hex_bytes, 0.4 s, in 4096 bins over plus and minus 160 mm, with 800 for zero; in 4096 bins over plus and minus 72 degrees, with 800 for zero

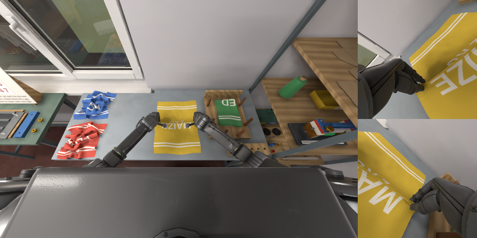R 112 720 368, 0 100 4, 0 -4 100, 0, tips 13 29 105, 22 39 105, 7 42 105, -8 35 48, -18 34 43. L -141 720 367, 0 100 3, 0 3 -100, 0, tips 11 -29 106, 22 -39 104, 2 -41 106, -8 -35 48, -18 -34 43. Base. Head 0 62. Camera 761, 0 88 47, 100 0 0

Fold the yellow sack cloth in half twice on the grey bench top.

7F98024486B18057FDFF68008008008008008008008008007F58127ED8008008007F97FF44B952800800FFF8008008008008008008008008007F57ED7EE7F97EC7FB800800800800800
